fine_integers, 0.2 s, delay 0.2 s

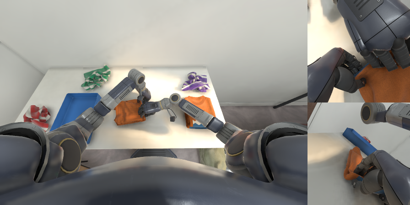R 338 66 21, -8 49 -87, -14 86 50, 13, tips 16 33 124, 21 59 126, 4 62 125, -13 62 121, -28 63 110. L 444 90 21, -9 49 -87, -15 85 50, 16, tips 15 -30 124, 21 -60 126, 4 -61 125, -13 -61 122, -28 -63 109. Base. Head 0 62. Camera 97 -1 661, 47 0 -88, 0 -100 0
33817,6622,2105,2495,-29861,-7947,1252,1552,3306,12405,2113,5943,12621,409,6172,12536,-1285,6167,12147,-2785,6255,10963,44438,8950,2075,2611,-29813,-7973,1600,1530,-2960,12445,2140,-6018,12588,392,-6102,12524,-1274,-6096,12170,-2804,-6277,10904,0,0,0,-9,10808

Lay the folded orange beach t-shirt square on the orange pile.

33621,7031,1699,2534,-29871,-7962,0,1502,3698,12478,2130,4967,12514,408,5312,12556,-1289,5368,12161,-2753,5262,10968,44383,9334,1870,2605,-29804,-7973,0,1540,-3753,12486,2058,-4872,12544,390,-5313,12541,-1276,-5277,12175,-2785,-5452,10907,2,-10,1,-12,10806
